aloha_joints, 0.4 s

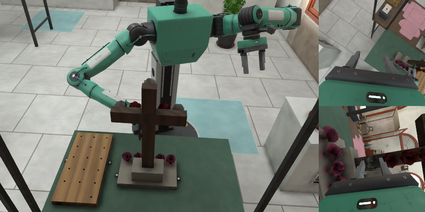R joints 14 61 -43 117 -48 -40 14, 616 -337 972, 100 8 0, 0 -1 100, 44. L joints 116 29 -87 97 -94 94 72, 633 99 1303, 50 5 -87, 9 -100 0, 72. Torso joints 677. Base. Camera 1352 -563 1845, -72 26 -65, 31 95 4
[2.027, 0.504, -1.513, 1.692, -1.645, 1.644, 1.261, 0.65, 0.237, 1.068, -0.744, 2.039, -0.833, -0.699, 0.239, 0.40, 0.677, 0.000, 0.000, 0.000]

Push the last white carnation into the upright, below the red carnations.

[2.025, 0.504, -1.514, 1.691, -1.646, 1.642, 1.261, 0.65, 0.106, 1.168, -0.762, 2.302, -0.853, -0.899, 0.200, 0.73, 0.678, 0.000, 0.000, 0.000]
